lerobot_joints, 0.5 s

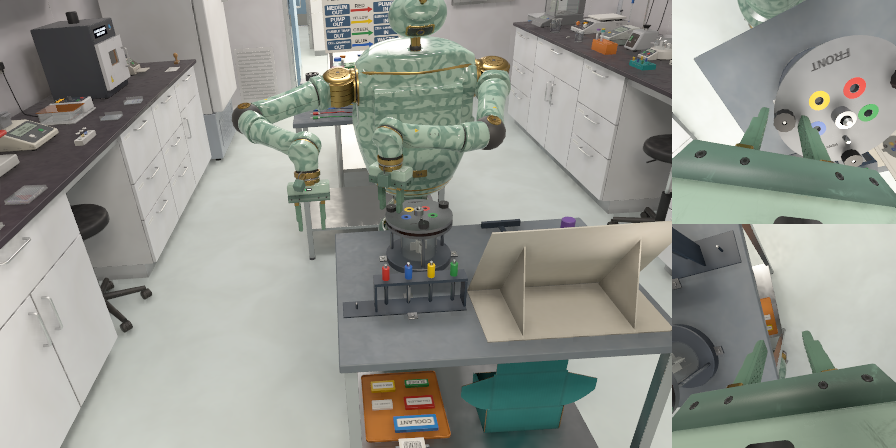R joints 80 69 -79 112 102 -93 71, 480 -349 146, 20 0 -98, 0 -100 0, 50. L joints 81 -11 -78 75 113 -124 -91, 428 -126 158, 0 0 -100, 59 81 0, 42. Torso joints 310. Base. Camera 1685 -284 821, -87 0 -49, 4 100 -7
{"right_j1.pos": 80.2, "right_j2.pos": 68.6, "right_j3.pos": -79.3, "right_j4.pos": 111.5, "right_j5.pos": 101.7, "right_j6.pos": -93.2, "right_j7.pos": 71.3, "right_grip.pos": 45, "left_j1.pos": 81.3, "left_j2.pos": -11.2, "left_j3.pos": -77.9, "left_j4.pos": 74.6, "left_j5.pos": 112.7, "left_j6.pos": -124.1, "left_j7.pos": -90.6, "left_grip.pos": 38, "t1.pos": 310.0, "forward.pos": 0.0, "left.pos": 0.0, "turn_left.pos": 0.0}

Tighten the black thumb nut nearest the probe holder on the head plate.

{"right_j1.pos": 80.2, "right_j2.pos": 68.6, "right_j3.pos": -79.3, "right_j4.pos": 111.5, "right_j5.pos": 101.7, "right_j6.pos": -93.2, "right_j7.pos": 71.3, "right_grip.pos": 45, "left_j1.pos": 89.6, "left_j2.pos": -9.5, "left_j3.pos": -80.3, "left_j4.pos": 73.8, "left_j5.pos": 120.2, "left_j6.pos": -121.5, "left_j7.pos": -66.2, "left_grip.pos": 38, "t1.pos": 310.0, "forward.pos": 0.0, "left.pos": -0.1, "turn_left.pos": 0.0}
